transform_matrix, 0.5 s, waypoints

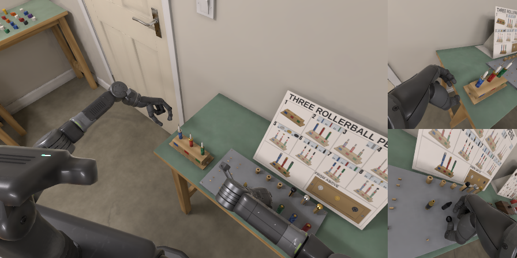R 373 -327 11, 0 0 -100, 54 -84 0, 15, tips 17 26 106, 17 68 108, 6 44 74, -10 40 66, -21 39 59. L 614 89 59, -37 -56 -74, -84 54 1, 30, tips 15 -25 124, 23 -69 125, 6 -69 125, -10 -40 66, -21 -39 60. Base. Camera 17 -259 868, 57 21 -79, 29 -96 -5
right matrix: 0.839 0.544 0.001 0.373 0.544 -0.839 -0.001 -0.327 0.000 0.001 -1.000 0.011; gripper: 0.015; thumb: 0.017 0.026 0.106; index: 0.017 0.068 0.108; middle: 0.006 0.044 0.074; ring: -0.010 0.040 0.066; little: -0.021 0.039 0.059
left matrix: -0.402 -0.838 -0.368 0.614 -0.626 0.545 -0.558 0.089 0.668 0.006 -0.744 0.059; gripper: 0.030; thumb: 0.015 -0.025 0.124; index: 0.023 -0.069 0.125; middle: 0.006 -0.069 0.125; ring: -0.010 -0.040 0.066; little: -0.021 -0.039 0.060
base: 0.000 0.000 0.000

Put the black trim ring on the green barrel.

right matrix: 0.843 0.538 -0.006 0.373 0.538 -0.843 0.002 -0.327 -0.004 -0.005 -1.000 -0.003; gripper: 0.016; index: 0.016 0.068 0.108; little: -0.022 0.039 0.059
left matrix: -0.402 -0.838 -0.368 0.614 -0.626 0.545 -0.557 0.089 0.668 0.007 -0.744 0.059; thumb: 0.015 -0.024 0.124; middle: 0.006 -0.070 0.125; ring: -0.010 -0.040 0.067; little: -0.022 -0.039 0.060
